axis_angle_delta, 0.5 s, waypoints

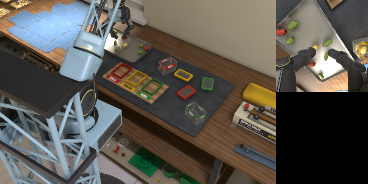R 751 274 124, 0 -1 -100, -70 72 -1, 28, tips 0 -27 176, 30 125 157, 0 25 178, -30 124 157. Base. Camera -445 -563 1119, 61 37 -70, 52 -86 0

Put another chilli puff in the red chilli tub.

position: -0.2 12.5 -1.1; rotation: -0.02 -0.10 -0.99 7.4; gripper: 2.8; thumb: 0.0 0.0 0.0; index: 0.0 0.0 0.0; middle: 0.0 0.0 0.0; ring: 0.0 0.0 0.0
base: 0.0 0.0 0.0
